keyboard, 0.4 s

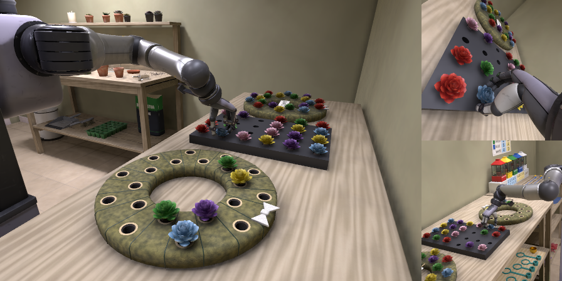R 37 268 718, 0 100 0, 83 -1 56, 40, tips 13 9 105, 20 62 105, 5 62 105, -8 34 51. Base. Camera 1177, 0 39 92, 100 -1 0

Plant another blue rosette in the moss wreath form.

> d1 r23 s1 x16 thumb 0 -1 0 index 1 0 1 ring 0 1 -2
